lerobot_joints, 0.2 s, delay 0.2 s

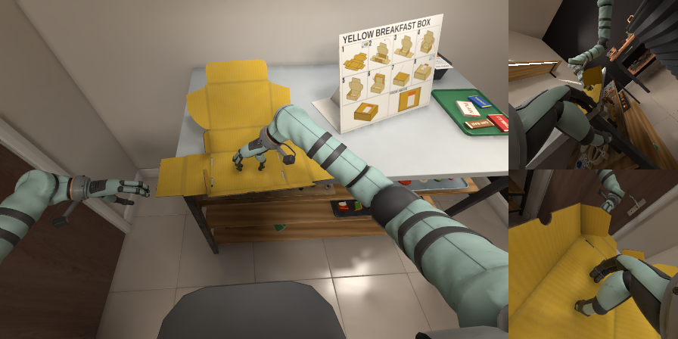R joints 48 22 -35 80 92 -87 -17, 496 -22 875, 1 0 -100, 11 99 0, 47, tips 13 10 104, 18 71 105, 4 68 105. L joints 17 54 -18 77 152 -87 -69, 422 301 859, 8 -51 -86, -14 84 -52, 50, tips 13 -8 105, 18 -70 106, 3 -71 106. Torso joints 285. Base. Camera 110 -3 1403, 58 -5 -81, -7 -100 1
{"right_j1.pos": 48.0, "right_j2.pos": 21.6, "right_j3.pos": -35.5, "right_j4.pos": 79.8, "right_j5.pos": 92.4, "right_j6.pos": -87.4, "right_j7.pos": -16.8, "right_grip.pos": 58, "right_thumb_x.pos": 12.9, "right_thumb_y.pos": 10.0, "right_thumb_z.pos": 104.4, "right_index_x.pos": 17.9, "right_index_y.pos": 70.5, "right_index_z.pos": 105.1, "right_middle_x.pos": 3.6, "right_middle_y.pos": 68.4, "right_middle_z.pos": 105.0, "left_j1.pos": 17.1, "left_j2.pos": 53.8, "left_j3.pos": -18.0, "left_j4.pos": 77.0, "left_j5.pos": 151.6, "left_j6.pos": -86.8, "left_j7.pos": -69.2, "left_grip.pos": 62, "left_thumb_x.pos": 12.6, "left_thumb_y.pos": -7.9, "left_thumb_z.pos": 104.6, "left_index_x.pos": 17.7, "left_index_y.pos": -70.3, "left_index_z.pos": 105.5, "left_middle_x.pos": 3.5, "left_middle_y.pos": -70.6, "left_middle_z.pos": 105.6, "t1.pos": 284.7, "forward.pos": 0.0, "left.pos": 0.0, "turn_left.pos": 0.0}

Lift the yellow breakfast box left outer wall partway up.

{"right_j1.pos": 47.5, "right_j2.pos": 21.4, "right_j3.pos": -35.5, "right_j4.pos": 79.1, "right_j5.pos": 92.0, "right_j6.pos": -86.9, "right_j7.pos": -17.7, "right_grip.pos": 64, "right_thumb_x.pos": 12.9, "right_thumb_y.pos": 6.9, "right_thumb_z.pos": 104.3, "right_index_x.pos": 18.0, "right_index_y.pos": 70.4, "right_index_z.pos": 105.4, "right_middle_x.pos": 3.6, "right_middle_y.pos": 72.3, "right_middle_z.pos": 106.0, "left_j1.pos": 17.8, "left_j2.pos": 50.8, "left_j3.pos": -18.9, "left_j4.pos": 72.5, "left_j5.pos": 150.2, "left_j6.pos": -87.7, "left_j7.pos": -72.0, "left_grip.pos": 63, "left_thumb_x.pos": 12.7, "left_thumb_y.pos": -8.0, "left_thumb_z.pos": 104.7, "left_index_x.pos": 17.8, "left_index_y.pos": -70.5, "left_index_z.pos": 105.5, "left_middle_x.pos": 3.4, "left_middle_y.pos": -70.4, "left_middle_z.pos": 105.6, "t1.pos": 284.3, "forward.pos": -0.1, "left.pos": 0.0, "turn_left.pos": 0.0}
